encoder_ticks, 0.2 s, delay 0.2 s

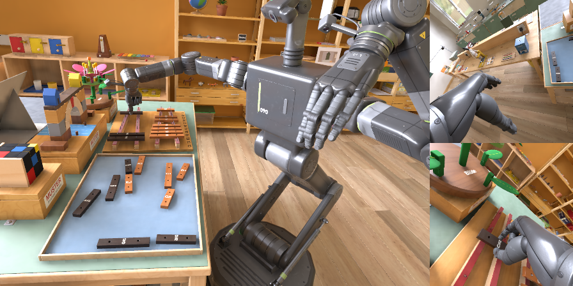R joints 114 94 -120 78 56 -89 110, 283 -744 74, 0 1 -100, -51 -86 0, 10, tips 15 28 124, 15 63 126, 6 44 67, -10 41 60, -22 40 54. L joints 98 65 -37 111 83 -113 38, 415 341 403, 0 0 -100, -100 0 0, 96, tips 15 12 123, 21 -106 124, 4 -106 125, -13 -107 122, -28 -104 102. Torso joints 214. Base. Camera 865 552 586, -60 -66 -44, -76 65 7
3342,3112,686,2940,2690,1035,3297,10,15,28,124,15,63,126,6,44,67,-10,41,60,-22,40,54,3158,2782,1629,3315,2987,759,2484,96,15,12,123,21,-106,124,4,-106,125,-13,-107,122,-28,-104,102,214,0,0,2048

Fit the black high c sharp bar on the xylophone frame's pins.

3328,3108,676,2935,2697,1055,3309,0,16,34,123,16,56,124,6,44,68,-10,41,60,-21,40,55,3158,2782,1629,3315,2987,759,2484,96,15,12,123,21,-106,124,4,-106,125,-13,-107,122,-28,-104,102,214,0,0,2048
